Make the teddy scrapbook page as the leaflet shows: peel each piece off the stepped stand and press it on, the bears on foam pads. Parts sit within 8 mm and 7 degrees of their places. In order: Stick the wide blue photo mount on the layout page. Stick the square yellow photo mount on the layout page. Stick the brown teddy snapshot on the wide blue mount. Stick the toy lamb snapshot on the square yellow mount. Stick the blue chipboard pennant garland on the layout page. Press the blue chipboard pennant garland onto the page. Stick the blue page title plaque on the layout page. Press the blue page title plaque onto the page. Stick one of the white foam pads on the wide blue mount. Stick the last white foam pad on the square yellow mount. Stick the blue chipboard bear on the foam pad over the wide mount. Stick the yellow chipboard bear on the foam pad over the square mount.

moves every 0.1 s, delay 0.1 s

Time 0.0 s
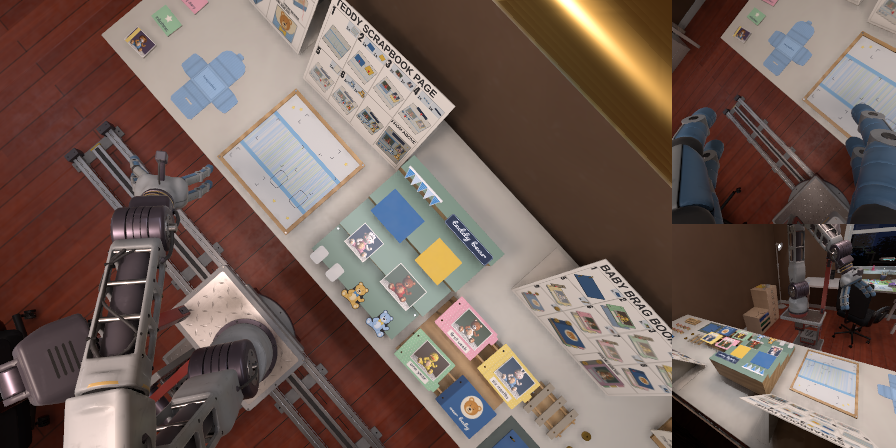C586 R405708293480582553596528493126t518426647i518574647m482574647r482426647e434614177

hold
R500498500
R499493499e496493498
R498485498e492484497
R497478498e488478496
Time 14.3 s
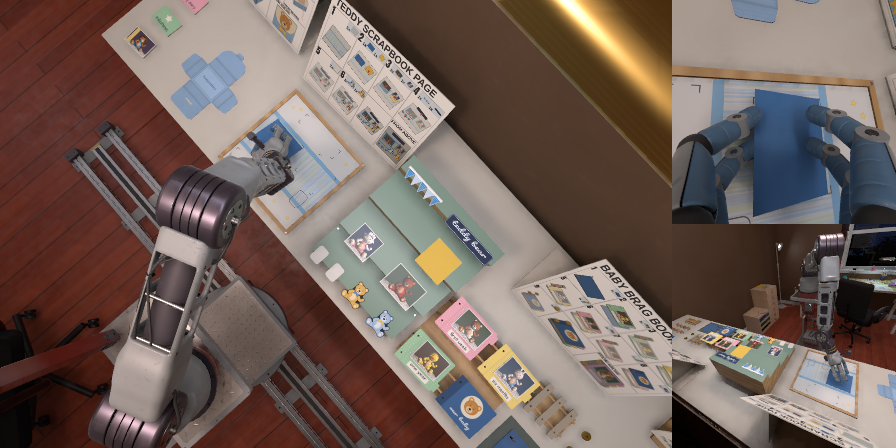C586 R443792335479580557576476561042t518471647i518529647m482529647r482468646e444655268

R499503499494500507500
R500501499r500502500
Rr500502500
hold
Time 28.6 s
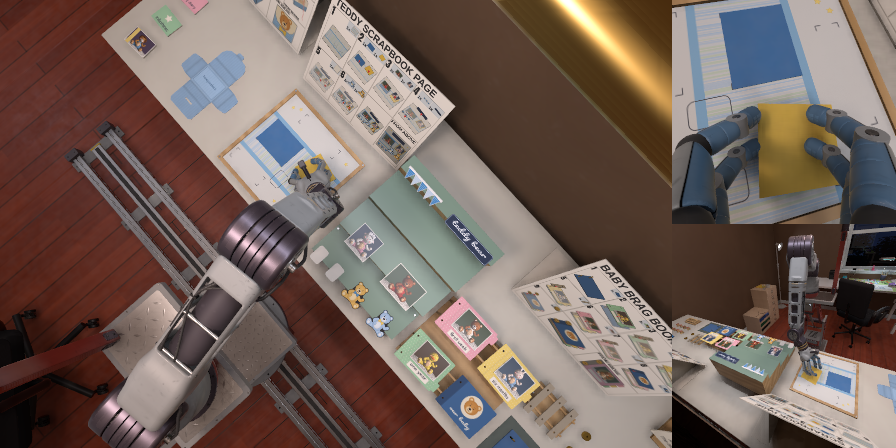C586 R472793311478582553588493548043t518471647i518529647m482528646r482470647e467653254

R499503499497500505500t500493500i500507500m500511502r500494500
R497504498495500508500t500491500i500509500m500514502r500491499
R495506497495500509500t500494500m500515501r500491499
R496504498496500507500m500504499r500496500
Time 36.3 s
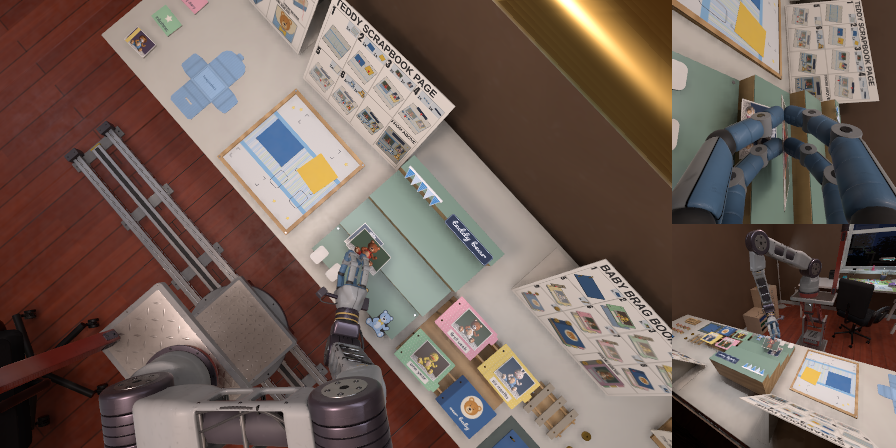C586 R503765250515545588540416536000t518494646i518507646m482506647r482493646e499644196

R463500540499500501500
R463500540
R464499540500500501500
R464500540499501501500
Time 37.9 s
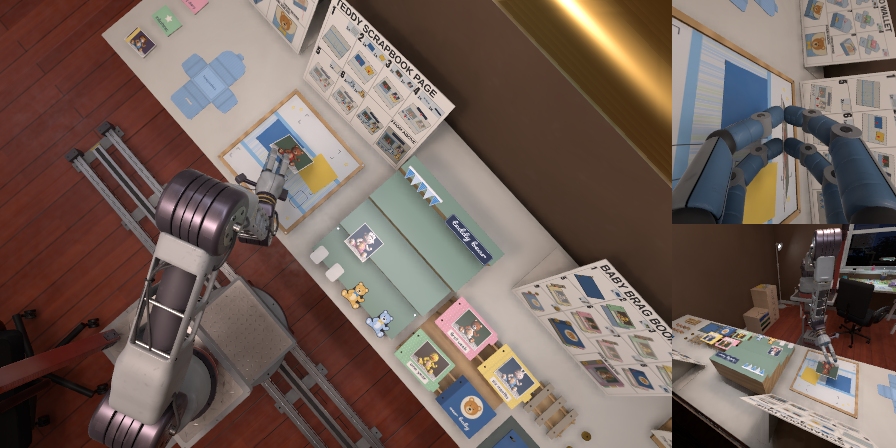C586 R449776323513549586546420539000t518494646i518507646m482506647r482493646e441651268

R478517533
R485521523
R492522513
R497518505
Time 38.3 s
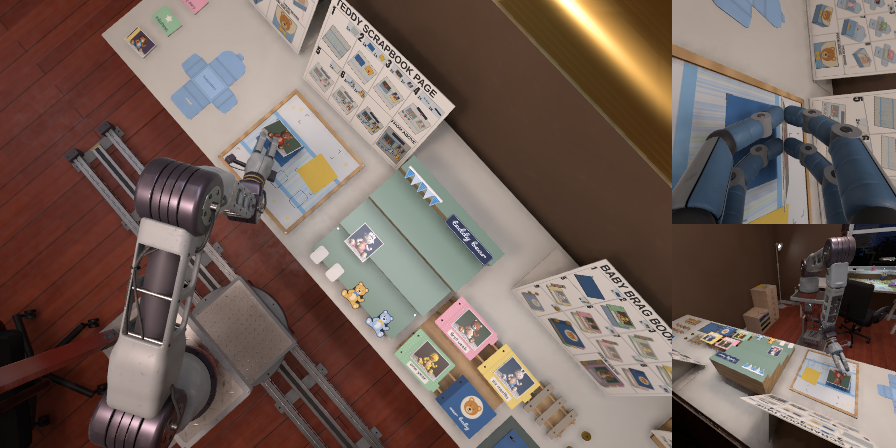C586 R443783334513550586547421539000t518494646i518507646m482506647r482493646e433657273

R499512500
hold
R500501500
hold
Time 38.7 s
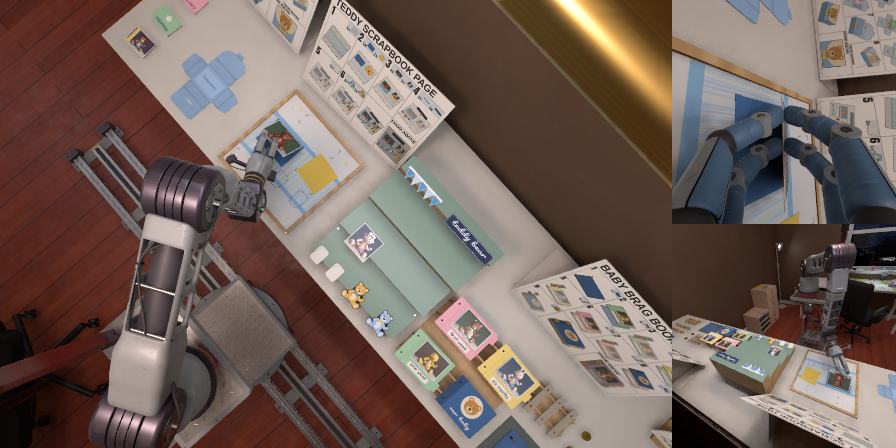C586 R442787334513550586547421539000t518494646i518507646m482506647r482493646e433662274

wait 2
R502499501496500506500t500500499i500499500m500498499r500502499
R503498502492500511500t500491501i500508501m500508500r500492500
R505496504490499512500t500482501i500518501m500519500r500482500
R506496505489499512500t500479501i500521501m500522501r500479501
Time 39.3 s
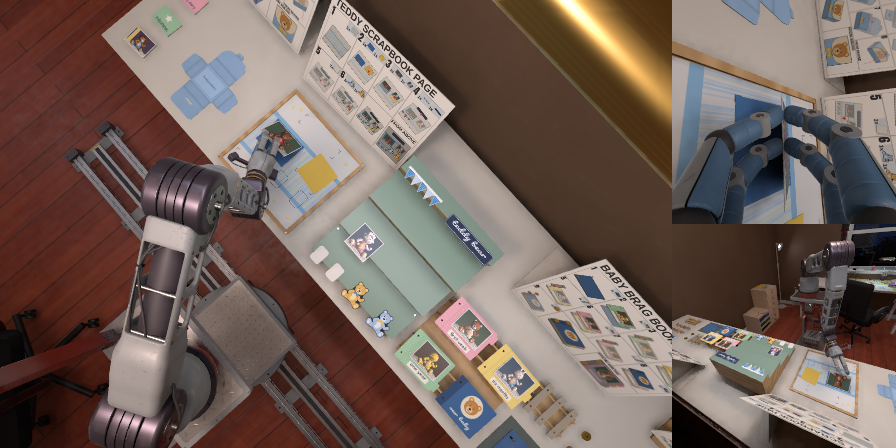C586 R443787335508557582554429544005t518489646i518510646m482509646r482490646e436657272

R507498506489500512500i500516500m500517500r500481500
R506501505490500511500r500487500
R505503503490500511500r500491500
R503505501490500511500r500495500
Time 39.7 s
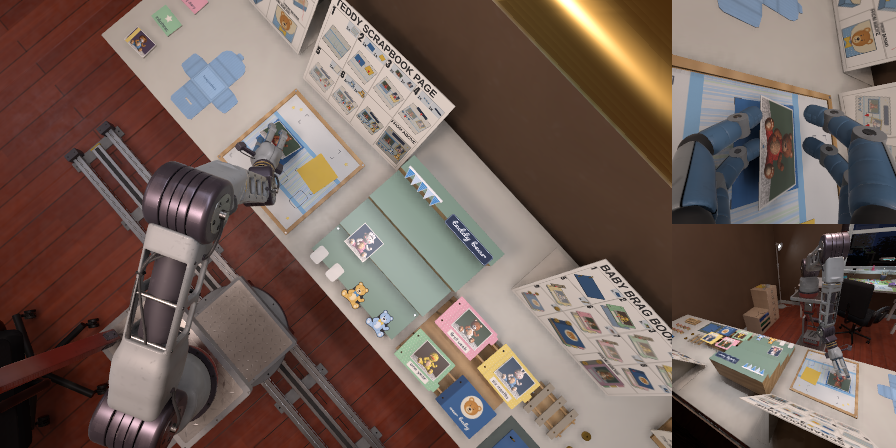C586 R445787336498567574564444553041t518471647i518528647m482528647r482470646e439653270

R501506501491500511500r500498500
R501507501491499510500r500501500
R500507500491499510500r500502500
R500507500491500510500r500503500
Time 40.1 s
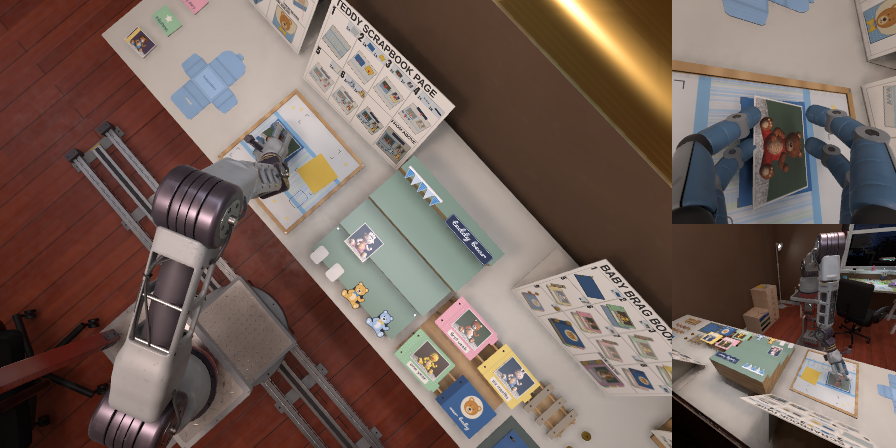C586 R445789337487575565571461559042t518471647i518529647m482529646r482465646e443653268

R501506500492500509500r500503500
R500505500493500508500r500504500
R499504500494500508500
R500504500493500508500r500503500
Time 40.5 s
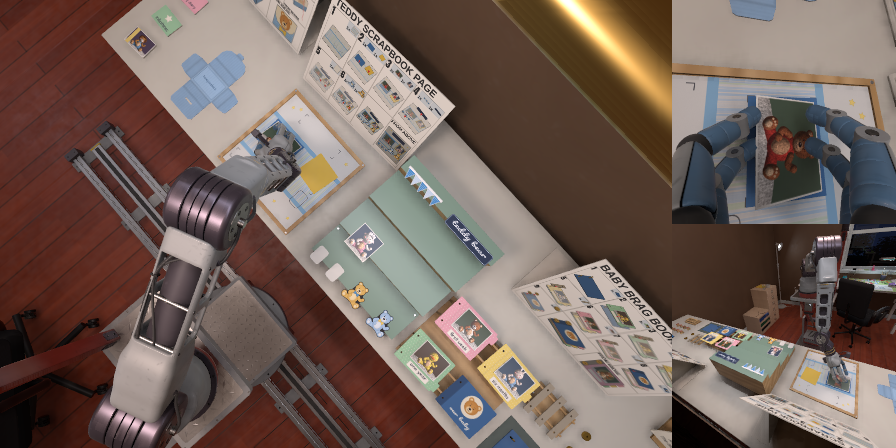C586 R445792337476580555575479563042t518471647i518529647m482529646r482469647e446656268

R501503500492500509500
R502503501492500509500r500502500
R501502500494500506500
hold
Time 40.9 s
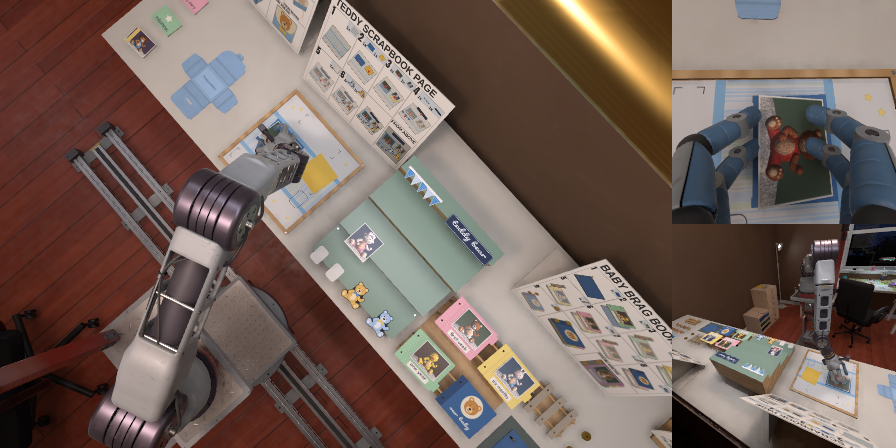C586 R446793337467581548577493564042t518471647i518529647m482529646r482471647e448659268

Rm500500501
R500502499500500501500m500499501r500502499
hold
hold
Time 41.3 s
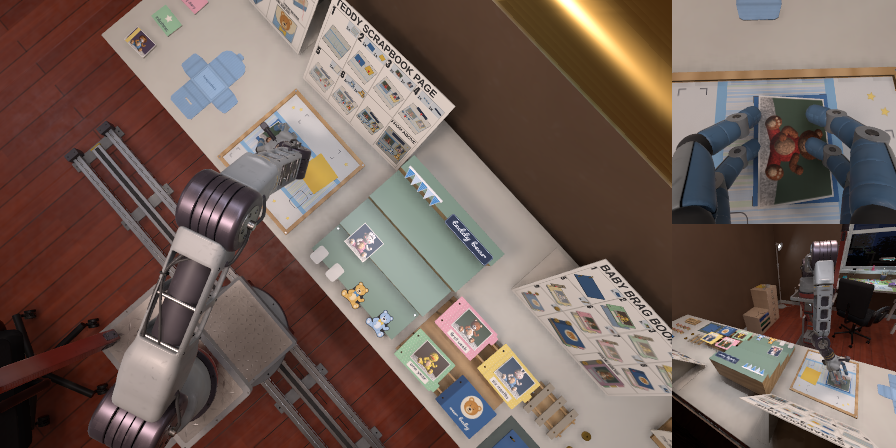C586 R446793337465582546577496564042t518471647i518529647m482529646r482470647e449659267

R499503499497500503500t500498500i500502500m500501501r500501499
R498504498495500505500t500495500i500505500m500506501r500497499
R496506496495500506500t500492500i500508500m500510501r500492499
R495507494495500506500t500493500i500508500m500512501r500491499
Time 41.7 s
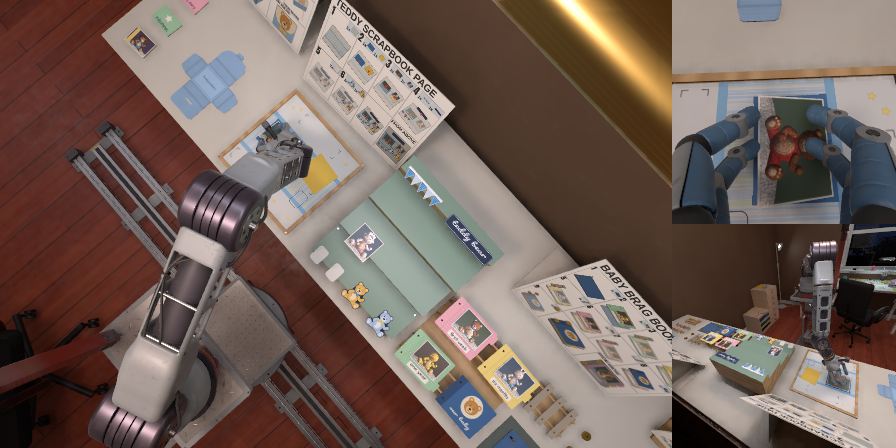C586 R446793337463582544577500564048t518468647i518532647m482531646r482469647e449660267

R496507496496500505500m500511501r500491499
R498505499m500506501r500497500
R498506499498500502500m500505501
Rt500499500r500501501
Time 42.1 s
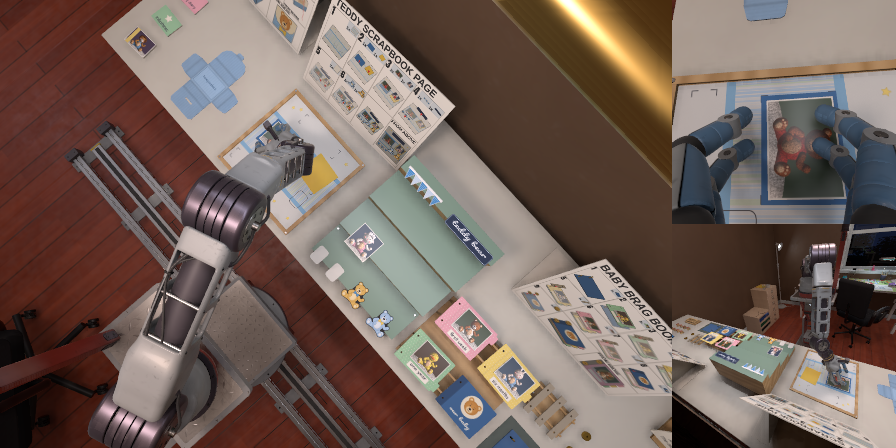C586 R445794336459582541576506564060t518462647i518538647m482537646r482460646e450661268

R497500498
R495494496m500505502
R488495491m500504501
R483499487m500499500
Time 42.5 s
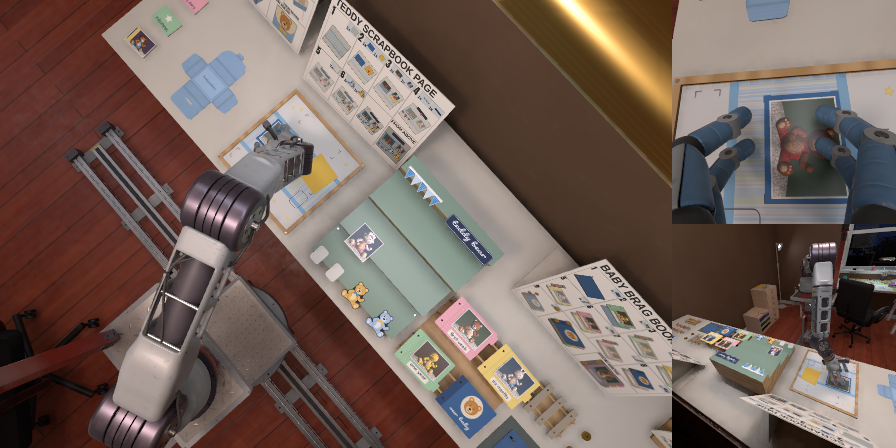C586 R444793335459582540576507564061t518461647i518538647m482541647r482461647e449660267

R486506490m500497499
R494509496
R499508499m500498500
R499509498m500498501
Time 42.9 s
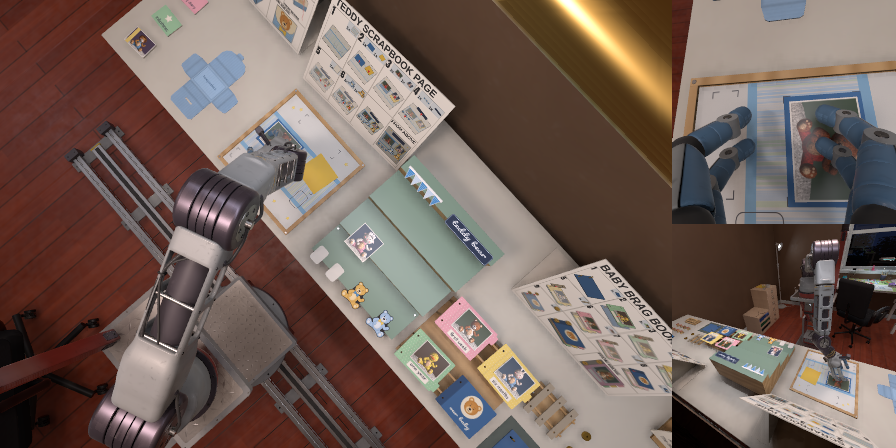C586 R439794332459582540576507564061t518461647i518538647m482540646r482461647e448659268

R499509498499501501500m500498501
R498506498499501501500m500498502
R497494497502500498500
R497483496504500496500m500498502
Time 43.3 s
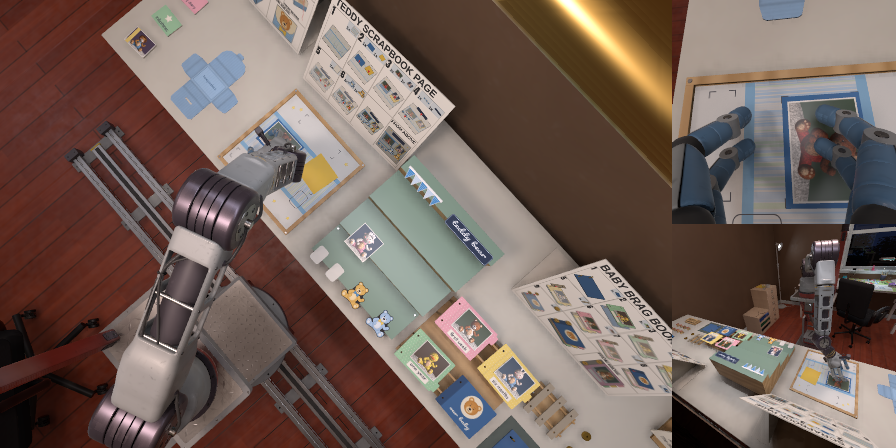C586 R439794332460582542577504564061t518461647i518538647m482539646r482461647e447657268

R499482498504500496500
Rm500500499
hold
hold
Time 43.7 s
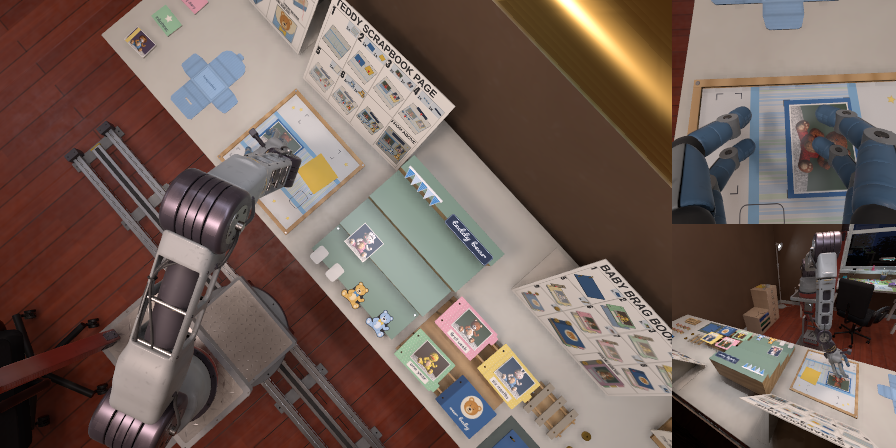C586 R438789331464582545577498564061t518461647i518538647m482538647r482461647e446652267

R507496487502500497500t500502500i500498500m500498500r500502500
R515493473506500494500t500505500i500495500m500494500r500505500
R522489462509500491500t500509500i500491500m500491500r500509500
R525489457509500489500t500511500i500489500m500489500r500511500
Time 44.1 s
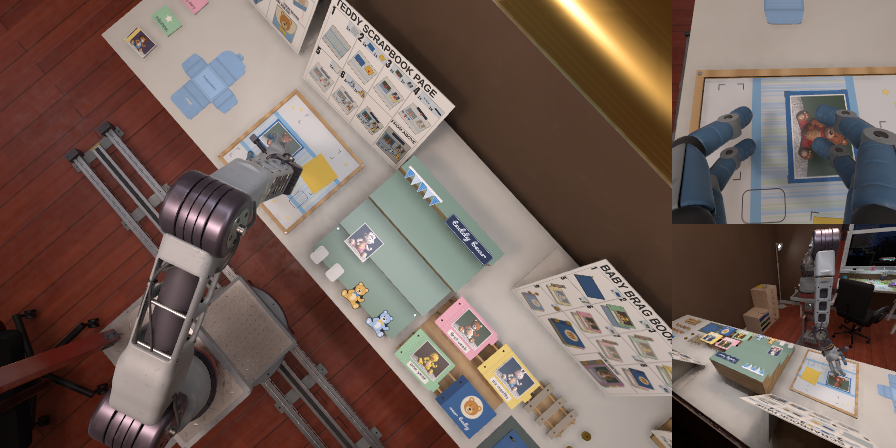C586 R443787323469581549576490564055t518465647i518536647m482535646r482464647e449647262

R527488454510500488500t500511500i500488500m500488500r500512500
R527489454510499488500t500511500i500488500m500489500r500512500
R526489454510499488500t500506500i500495500m500495500r500505500
R526489454510499488500t500504500i500495500m500496500r500505500
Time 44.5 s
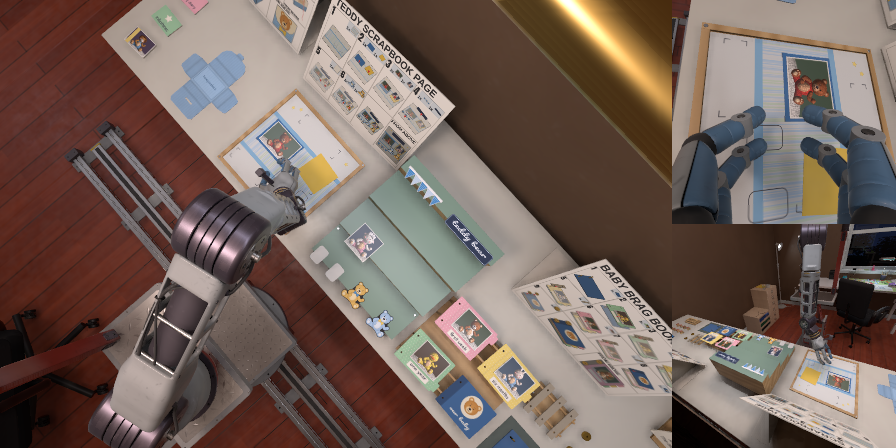C586 R452783306480578559573472562031t518477647i518524647m482523646r482476647e456641255

R527490454510500488500t500505498i500494498m500494498r500506498
R528491455510500488500t500501500i500499500m500499500r500502500
R529493456510500488500i500499500r500501500
R530496456510499488500i500501501m500502501
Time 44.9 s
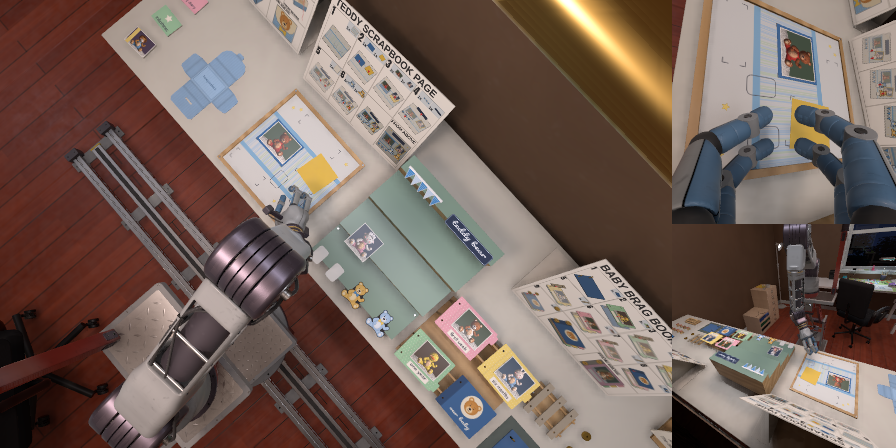C586 R465778285495570571565448556021t518482646i518518646m482518646r482481646e474640240

R531498456510499488500
R533500457511500488500
R535503459511500489500
R536506461511500489500
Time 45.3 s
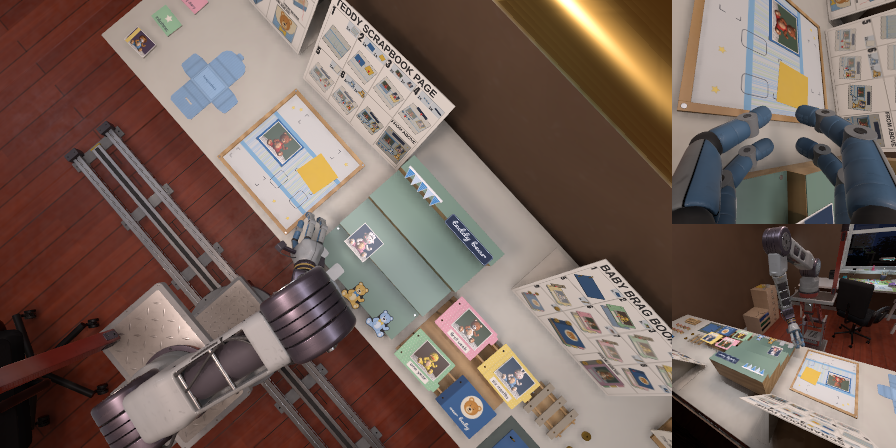C586 R479777266506559580554430547022t518481647i518519647m482520646r482481646e492648220

R536508463510500489500
R536510467509500489500
R535509477508500491500
R532508489506500494500
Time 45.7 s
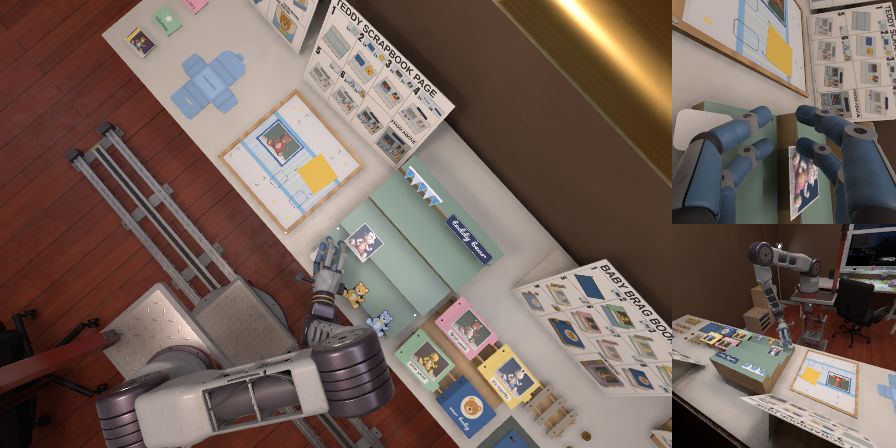C586 R493779253513548587543418538022t518481647i518519647m482520646r482481646e502657203

R524506501503500497500
R517504508
R508502507
R503501503500500500500
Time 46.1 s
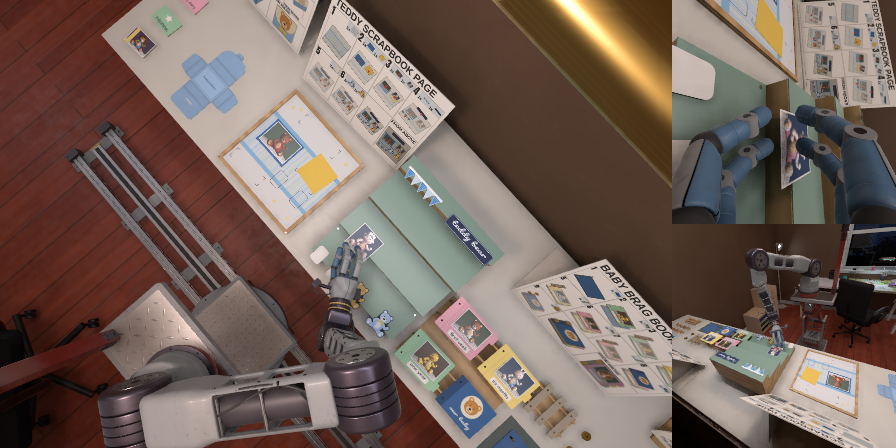C586 R504782252515542590538414534022t518481647i518519647m482520646r482481646e505662198

hold
R500500500
Rt500502500i500498500m500499500r500501500
Rt500506500i500495500m500495500r500505500
Ri500495500
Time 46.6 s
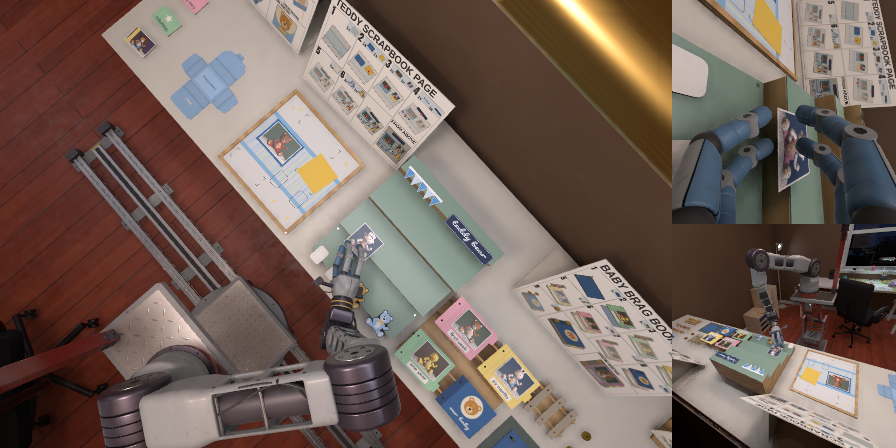C586 R504782252515542590538414534021t518482647i518518647m482519646r482481646e505662198

Rt500506500i500495500m500495500r500505500
Rt500506500i500495500m500495500r500505500
Rt500506500i500495500m500495500r500505500
Rt500506500i500495500m500495500r500505500
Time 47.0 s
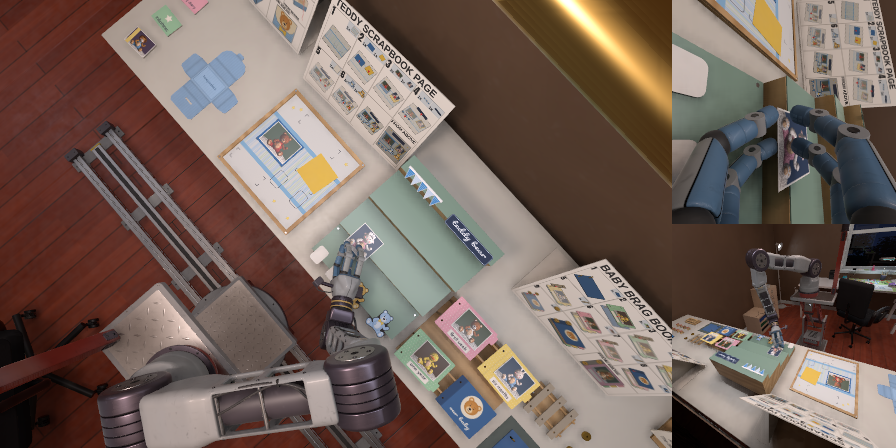C586 R504782252515542590538414534008t518489647i518513647m482514647r482487647e505662198

Rt500505500i500495500m500495500r500505500
R500498500i500494500m500495500r500505500
R499491500m500495500r500505500
R499483499499500499500t500503498i500496498m500497498r500503498
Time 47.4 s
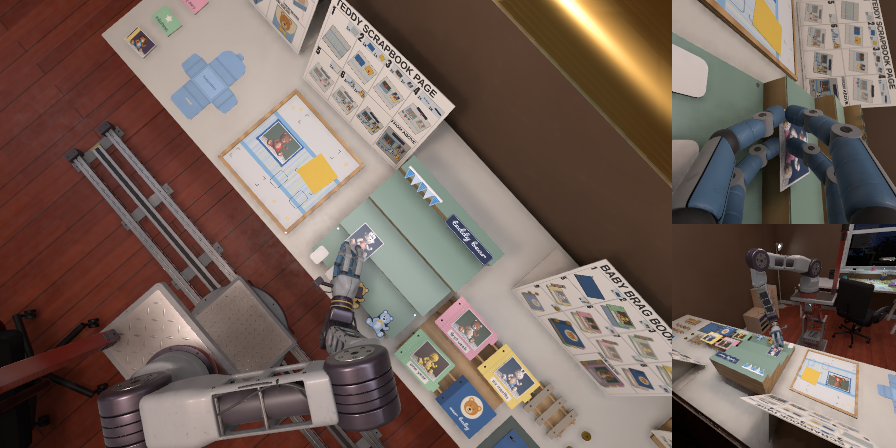C586 R504781252515542590538414534000t518494647i518508648m482509647r482492647e505661198

R498473498t500505497i500494496m500495497r500505497
R496467500500500500500t500506497i500493496m500494497r500506497
R490470507500501501500t500506498i500493497
R483478515
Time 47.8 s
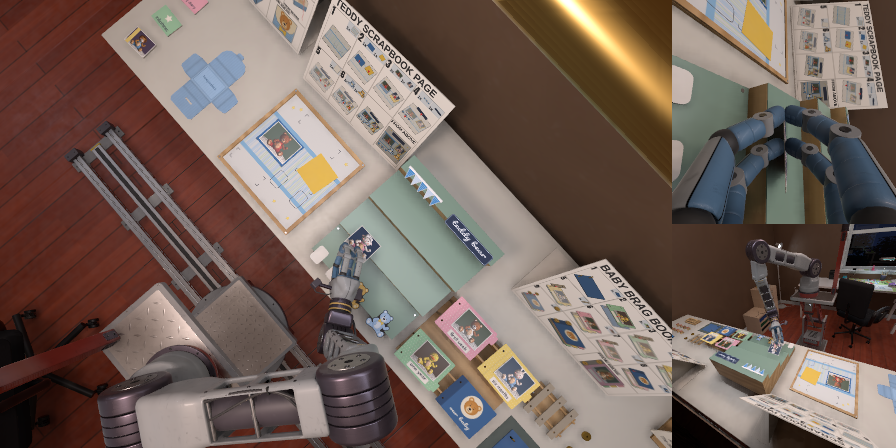C586 R503770252516542589537414534000t518495646i518507647m482507646r482494646e500648198

R475488525499502502500
R469496533499503502500t500504498i500494497
R466500538499503502500
R467501538498503502500
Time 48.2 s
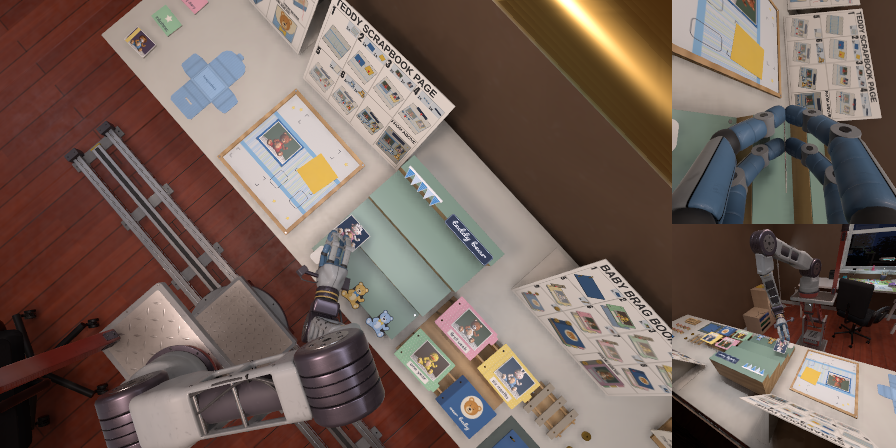C586 R492766264518544588541415534000t518496647i518508647m482507646r482494646e492645216

R469503540498504502500i500494498
R471506542498504502500
R474510544499504502500t500503498i500495498
R478513545499503502500
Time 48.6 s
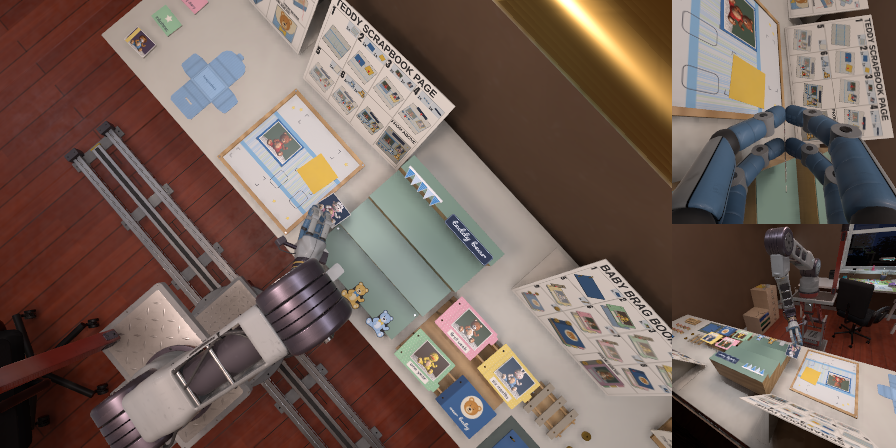C586 R479767281521547586545418534000t518496647i518508647m482507646r482494646e477646240

R483517545498503502500
R487519544498504502500
R489522542499504502500
R491523537499503502500
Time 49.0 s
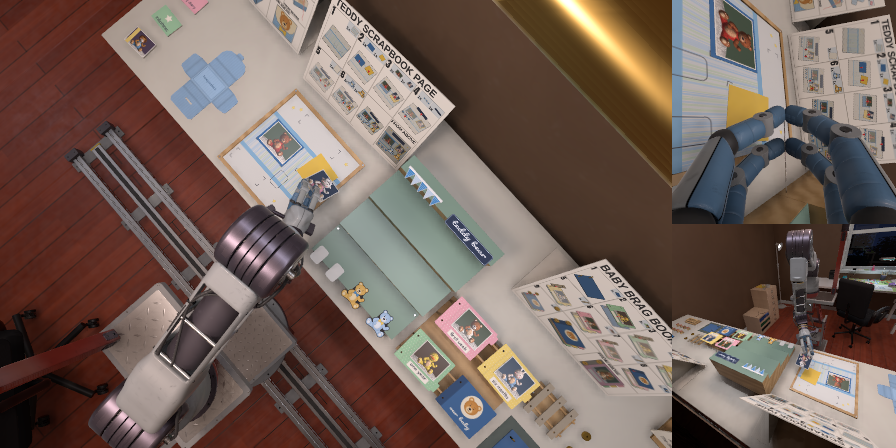C586 R473774300524549584550420533000t518495646i518508647m482507646r482494646e463651256

R494524525
R496524514499501501500
R499521506
R500515502t500503498i500496498
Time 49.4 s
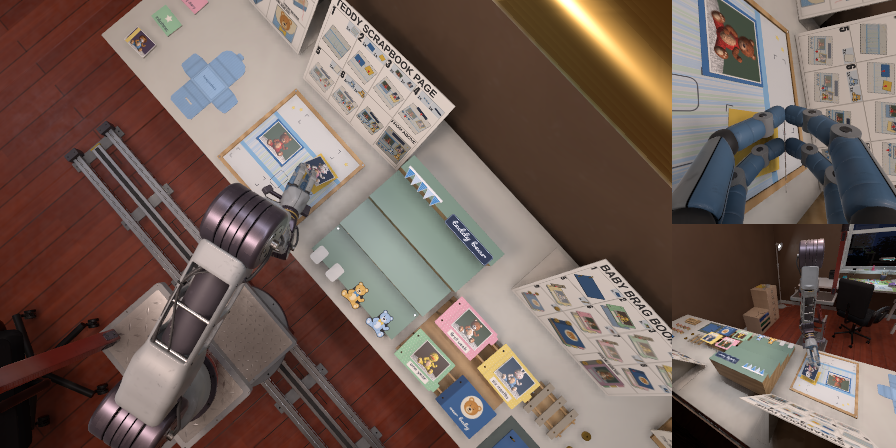C586 R471784309525550583552421533000t518495646i518508647m482507646r482494646e459658262

R500508500
R500502500
hold
Rt500503499
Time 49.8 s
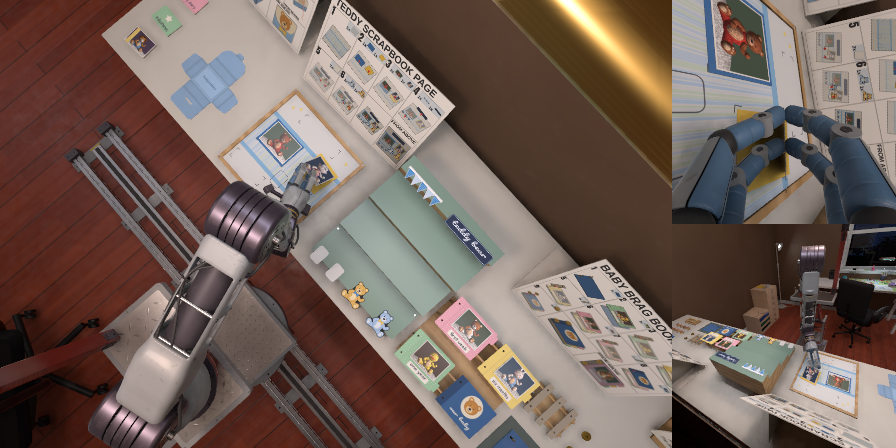C586 R471788310525550583552421533000t518495646i518508646m482507646r482494646e459662263

hold
Rt500502499m500495498
R502499501497500505500t500495500i500503500m500502500r500498500
R504497502493501510500t500483501i500515501m500513501r500486501
R506495504492501513500t500477501i500523501m500521501r500478501
R507496505491500513500t500480500m500519500r500479500
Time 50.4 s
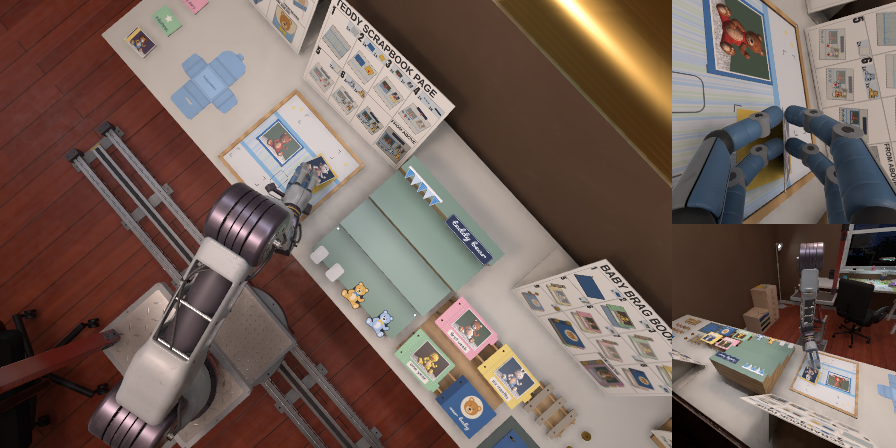C586 R471787310521555580558426535006t518489646i518511646m482510646r482491646e459658261

R508499504491500513500
R506501503492500513500
R504504503492500513500t500499500r500498500
R503505502492499513500t500501500i500500499
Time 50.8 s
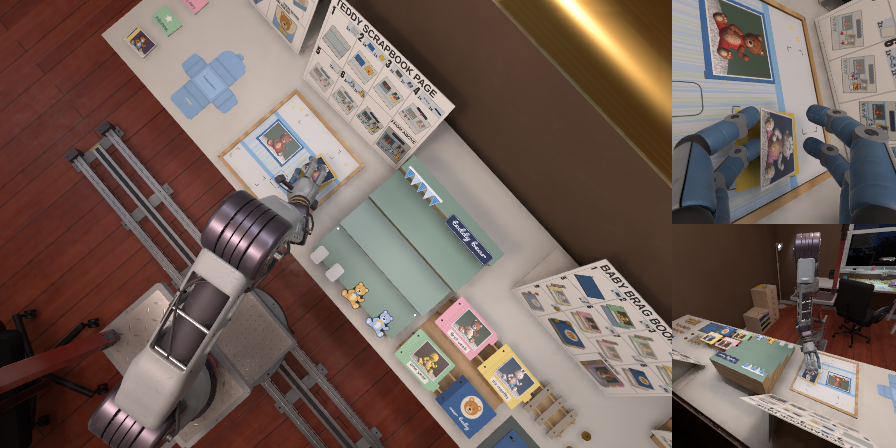C586 R474787312508569572572445543045t518469646i518530647m482528647r482471646e462651256

R502506501492499512500
R501506500492500511500i500499500r500501500
R500506500493500511500
R501507499493500511500t500501500i500499500
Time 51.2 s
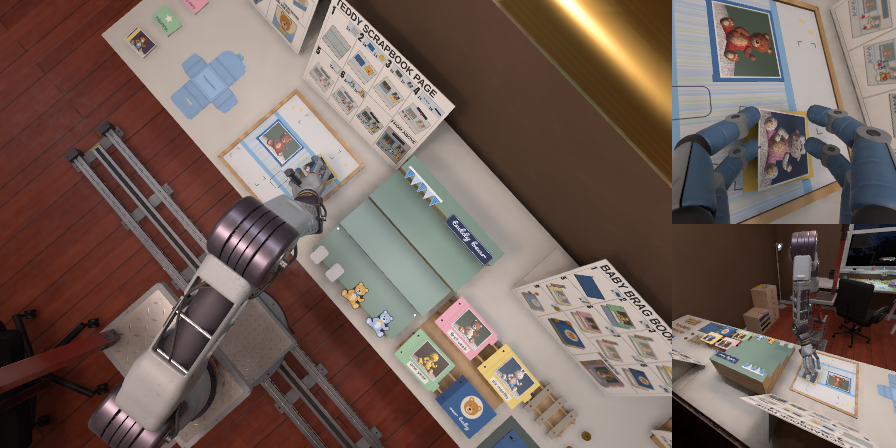C586 R474790312497576565579461548044t518470646i518530646m482529646r482471646e464650255

R501507499494500510500
R500505500494500509500
R499504500494500509500
R499503501495500509500
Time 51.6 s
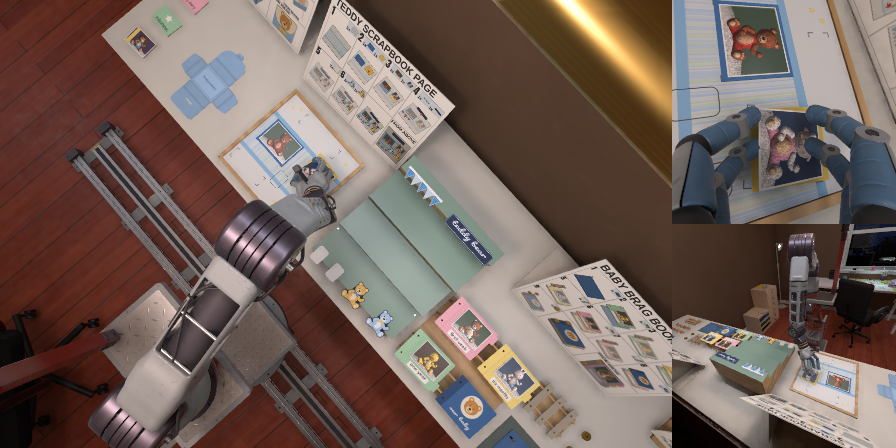C586 R474792312486580558583477551042t518471646i518529647m482529646r482471646e467652253

R501503501494500510500
R502503500493500511500
R502502500495500507500r500500501
hold
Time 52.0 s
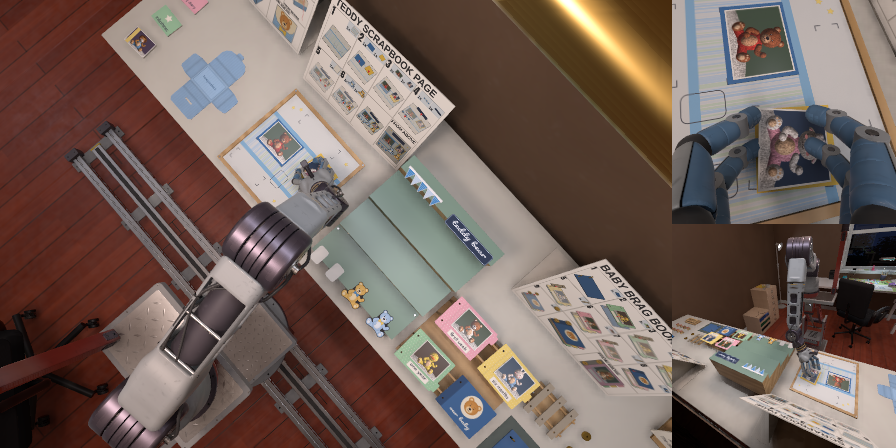C586 R475793312474582551585495552042t518471646i518529647m482529646r482470647e469655253

hold
hold
R498503499498500504500t500496500i500504500m500505501r500498499
R498504499496501506500t500493500i500507500m500509501r500494499
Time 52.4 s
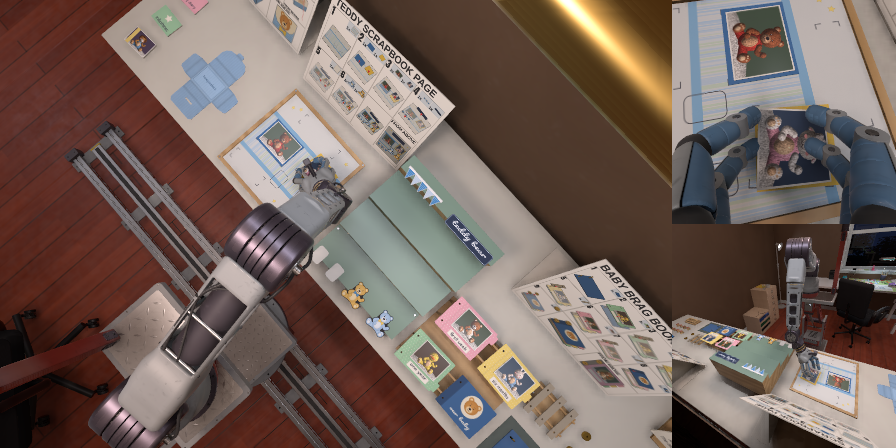C586 R475793312473582550585496552042t518471646i518529647m482529646r482469648e469655253

R496505497495501506500t500491500i500509500m500513501r500490499
R494506496496500506500m500514501r500491498
R496504497498500504500m500506500r500496499
R498505499498500503500m500504501r500501500
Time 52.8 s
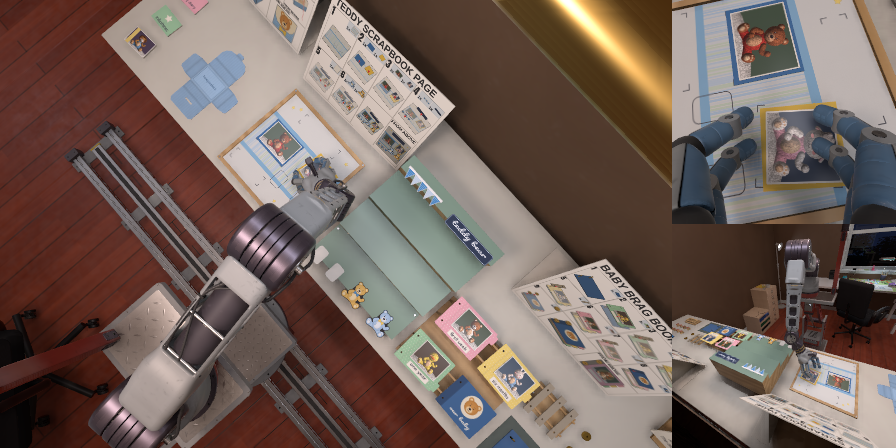C586 R474794311468582547585504552058t518463646i518537647m482538646r482461647e470656253

R498506499
hold
R497500498m500502502
R494494497
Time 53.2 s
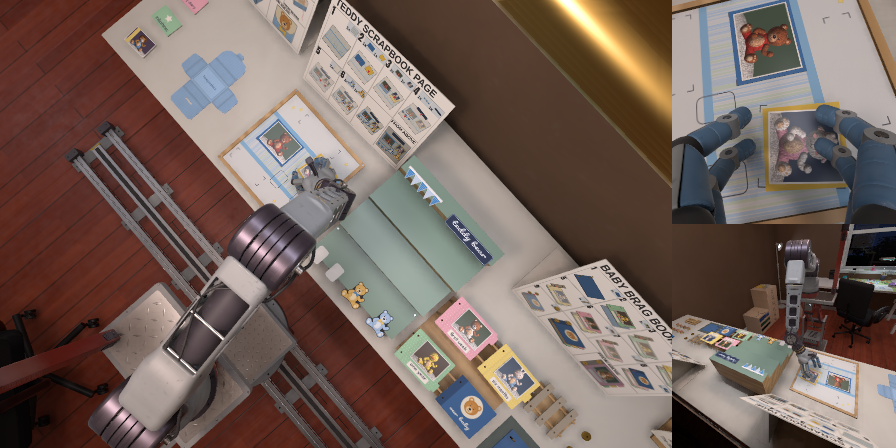C586 R473794311467582546585505552061t518462646i518538646m482540646r482462646e470656253

R486495493
R480499489m500498500r500499500
R485505492m500497499
R494509497
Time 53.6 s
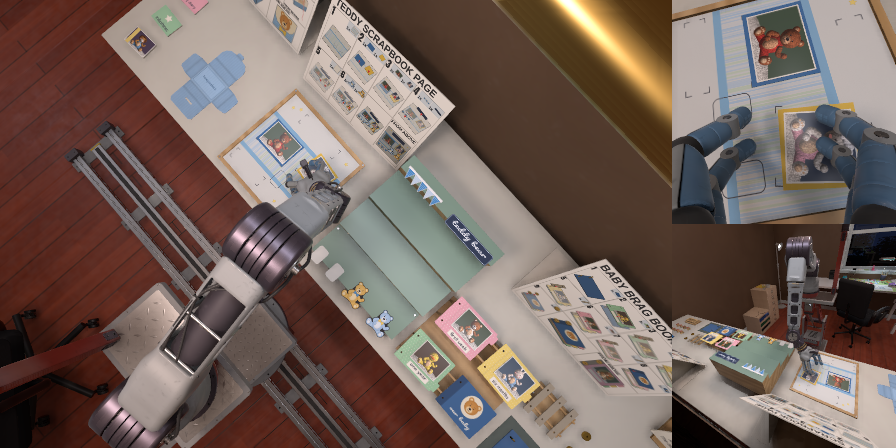C586 R468793308466582545585507552061t518462646i518538646m482541647r482462647e468654253

R499509499
R499509499
hold
R498506498500501501500m500500502
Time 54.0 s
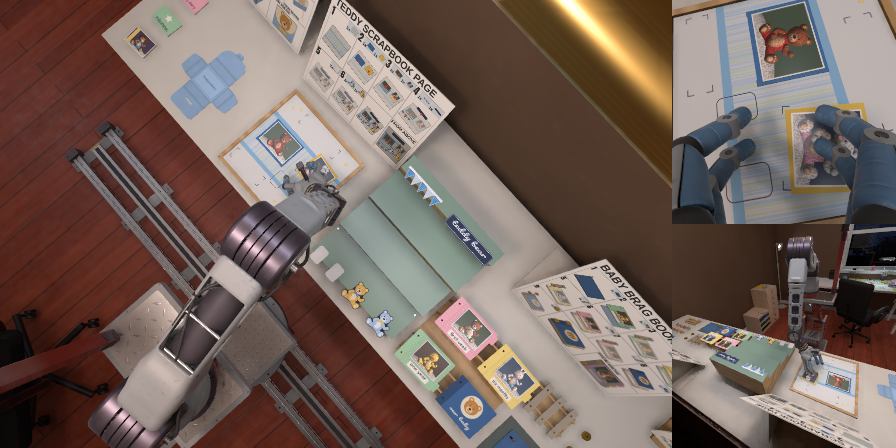C586 R467794308467582546585505552061t518462646i518538646m482538645r482461646e468655254

R497494497502501498500m500501503
R497482497503500495500
R498482499503500496500
Rm500499499
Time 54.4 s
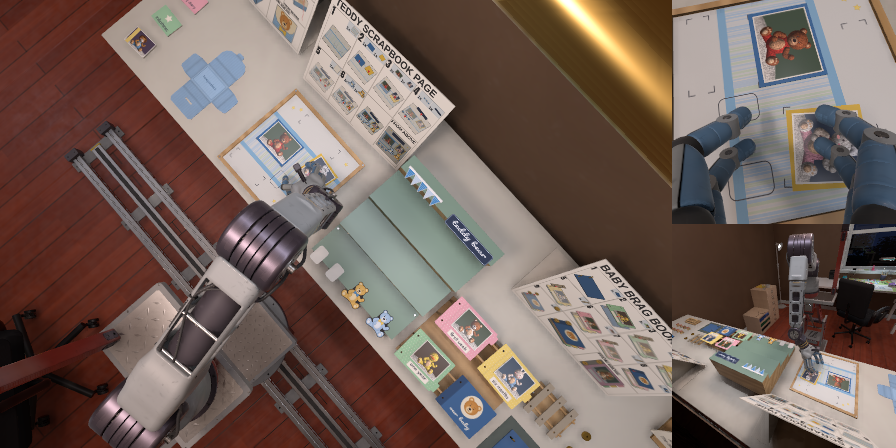C586 R466791307471582549585500552061t518462646i518538646m482539647r482461646e467650253

hold
Rm500500499
R502498500t500502500i500498500m500498500r500502500
R512491501502499496500t500505500i500495500m500495500r500505500
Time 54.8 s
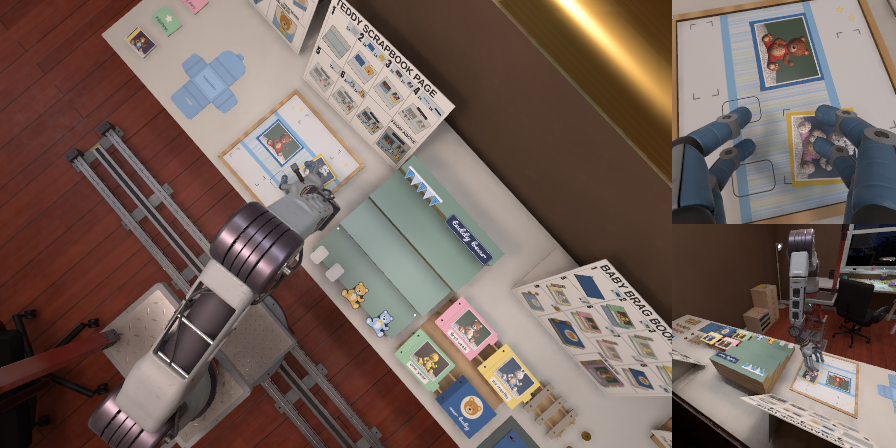C586 R466789307472582550586498552061t518462646i518538646m482538646r482461646e466649252

R524482502505498492500t500508500i500491500m500491500r500509500
R533475502508498489500t500510500i500489500m500489500r500511500
R538472503509498487500t500511500i500488500m500488500r500512500
R541470503509497486500t500512500i500488500m500489500r500512500
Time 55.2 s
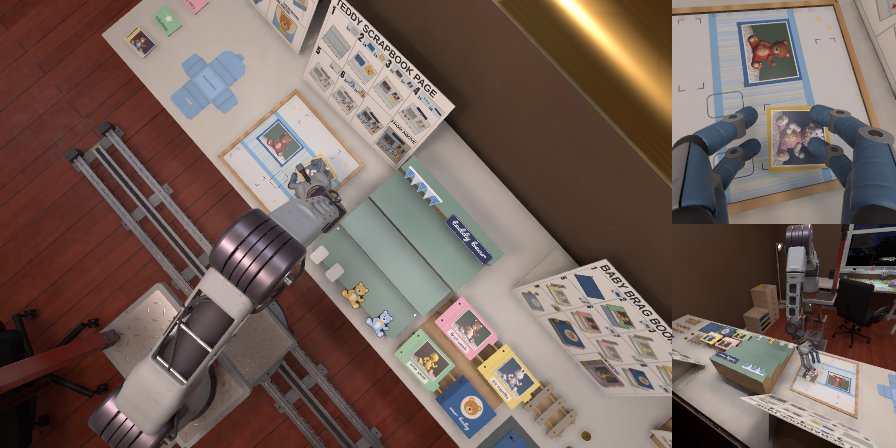C586 R477781308480581555583484553042t518471647i518529647m482529647r482471647e468641247

R541470503509497486500t500506499i500491498m500491498r500509498
R542471503510497486500t500500501i500499500m500499500r500501500
R542471502510497486500t500501500i500499500m500499500r500501500
R543473499511497486500t500505499i500494499m500494499r500506499
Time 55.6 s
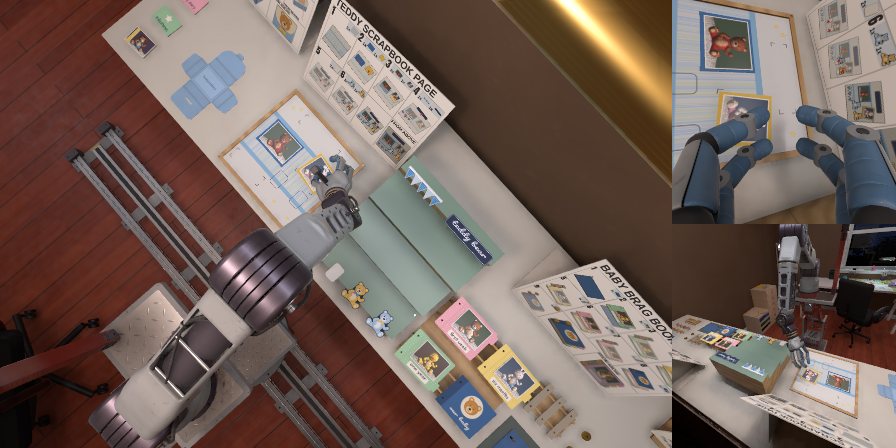C586 R495768309494576565575460553026t518478647i518520646m482520646r482479646e471635239

R544476495511498486500t500514495i500481493m500481493r500519493
R545481490512498486500t500501500i500500501m500500501r500501500
R545486485512497485500m500505502r500495502
R545493478512497485500i500510504
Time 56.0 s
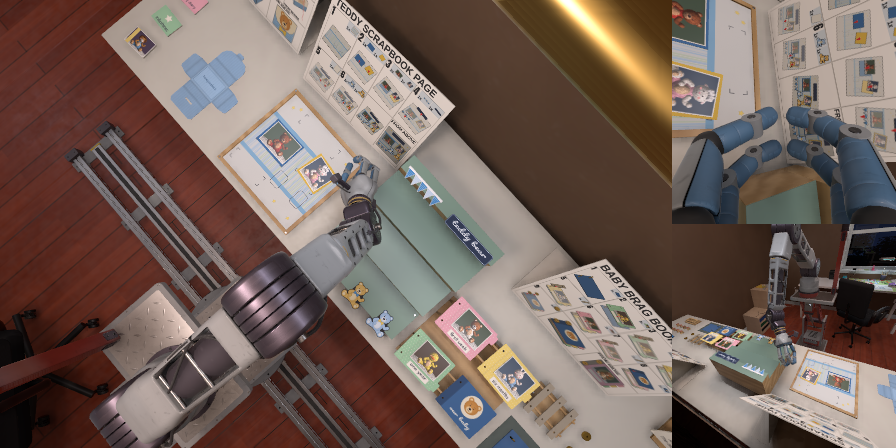C586 R512759307504566575564441549006t518487644i518509643m482509643r482490643e476634233

R543499472512497486500
R541504468511497487500
R539508468510498488500
R536509477509498490500
